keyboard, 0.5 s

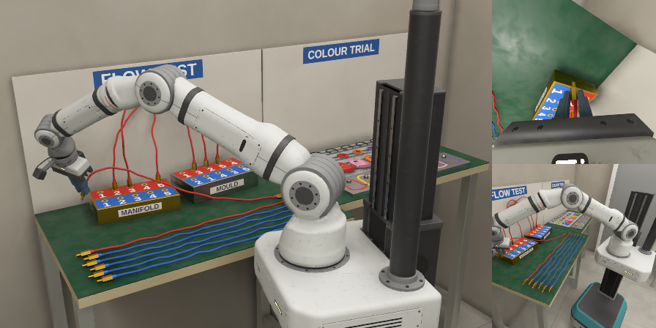R -478 622 1485, 13 90 42, -86 -11 50, 14. Base. Camera 1532, -1 35 94, 100 2 0

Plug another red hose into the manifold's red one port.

> d8 f8 w83 i15 q7 l13 x14
